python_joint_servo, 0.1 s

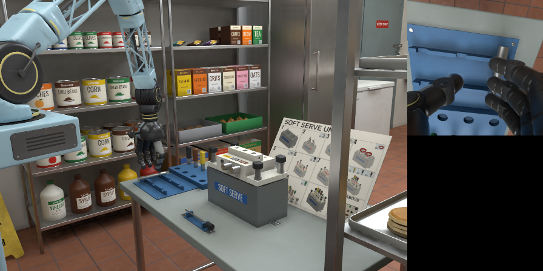R joints -17 50 5 110 -13 21 -51, 628 217 89, 0 -1 -100, 12 99 -1, 34, tips 0 -29 176, 30 27 178, 0 28 178, -30 27 178. Torso joints 615. Base. Camera -203 -892 527, 69 68 -23, 70 -72 -3
arm.servo_j([-0.291, 0.865, 0.095, 1.924, -0.221, 0.365, -0.890])
arm.gripper.move(0.034)
arm.move_thumb(0.000, -0.029, 0.176)
arm.move_index(0.030, 0.027, 0.178)
arm.move_middle(0.000, 0.028, 0.178)
arm.move_ring(-0.030, 0.027, 0.178)
torso.move(0.615)
base.move(0.000, 0.000, 0.000)

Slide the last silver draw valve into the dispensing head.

arm.servo_j([-0.337, 0.894, 0.097, 1.872, -0.209, 0.380, -0.854])
arm.move_ring(-0.030, 0.026, 0.177)
